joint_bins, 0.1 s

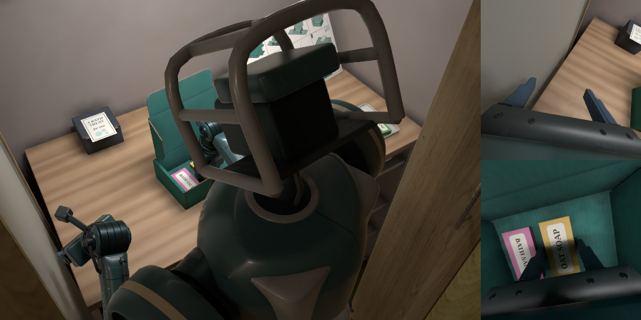R joints 12 -3 14 103 -6 -99 -1, 452 -305 25, 23 -6 -97, -24 -97 1, 59. L joints 11 12 -32 126 -8 -90 32, 459 117 151, 71 -1 -71, -1 -100 1, 90. Torso joints 503. Base. Camera -160 345 1000, 41 -55 -73, -80 -60 0

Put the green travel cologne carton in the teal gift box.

128 128 128 129 128 127 128 137 128 128 128 128 128 128 128 208 128 128 128 128
